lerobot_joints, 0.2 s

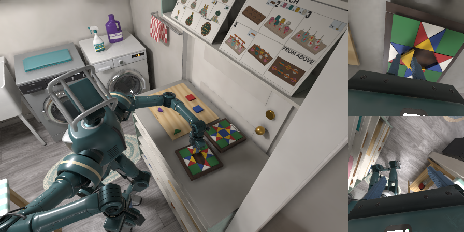R joints 10 120 16 113 -52 100 -152, 307 -370 313, 0 0 -100, 0 -100 0, 110. L joints 77 35 -76 85 -101 96 85, 521 178 54, -1 1 -100, 59 -81 -1, 29. Torso joints 369. Base. Camera 527 -572 1099, -13 69 -72, 98 19 0
{"right_j1.pos": 9.7, "right_j2.pos": 120.1, "right_j3.pos": 16.4, "right_j4.pos": 112.8, "right_j5.pos": -51.6, "right_j6.pos": 100.4, "right_j7.pos": -151.7, "right_grip.pos": 100, "left_j1.pos": 77.0, "left_j2.pos": 34.6, "left_j3.pos": -76.4, "left_j4.pos": 85.2, "left_j5.pos": -101.1, "left_j6.pos": 95.8, "left_j7.pos": 85.2, "left_grip.pos": 26, "t1.pos": 368.9, "forward.pos": 0.0, "left.pos": 0.0, "turn_left.pos": 0.0}

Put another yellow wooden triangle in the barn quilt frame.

{"right_j1.pos": 9.7, "right_j2.pos": 120.1, "right_j3.pos": 16.4, "right_j4.pos": 112.8, "right_j5.pos": -51.6, "right_j6.pos": 100.4, "right_j7.pos": -151.7, "right_grip.pos": 100, "left_j1.pos": 76.9, "left_j2.pos": 34.7, "left_j3.pos": -76.4, "left_j4.pos": 85.3, "left_j5.pos": -101.2, "left_j6.pos": 95.6, "left_j7.pos": 85.2, "left_grip.pos": 24, "t1.pos": 368.9, "forward.pos": -0.1, "left.pos": 0.1, "turn_left.pos": 0.0}
